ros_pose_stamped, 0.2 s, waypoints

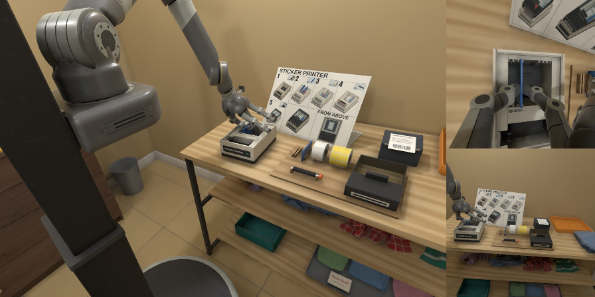R 620 32 89, 36 -14 -92, 11 -98 18, 0, tips 0 -11 175, 30 126 156, 0 9 178, -30 126 156. Base. Camera -122 -580 572, 59 62 -52, 67 -73 -11
pose: {position: {x: 0.6198, y: 0.0317, z: 0.0890}, orientation: {x: 0.978, y: 0.069, z: 0.179, w: 0.082}}
gripper: {position: 0.0000}
thumb: {thumb_x: 0.0000, thumb_y: -0.0108, thumb_z: 0.1749}
index: {index_x: 0.0303, index_y: 0.1256, index_z: 0.1557}
middle: {middle_x: 0.0000, middle_y: 0.0091, middle_z: 0.1776}
ring: {ring_x: -0.0303, ring_y: 0.1260, ring_z: 0.1557}
base: {forward: 0.0000, left: 0.0000, turn_left: 0.000}

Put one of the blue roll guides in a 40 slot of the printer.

pose: {position: {x: 0.6204, y: 0.0236, z: 0.1240}, orientation: {x: 0.978, y: 0.069, z: 0.179, w: 0.082}}
gripper: {position: 0.0094}
thumb: {thumb_x: 0.0000, thumb_y: -0.0187, thumb_z: 0.1755}
index: {index_x: 0.0303, index_y: 0.1259, index_z: 0.1554}
middle: {middle_x: 0.0000, middle_y: 0.0165, middle_z: 0.1784}
ring: {ring_x: -0.0303, ring_y: 0.1266, ring_z: 0.1556}
base: {forward: 0.0003, left: 0.0000, turn_left: 0.000}
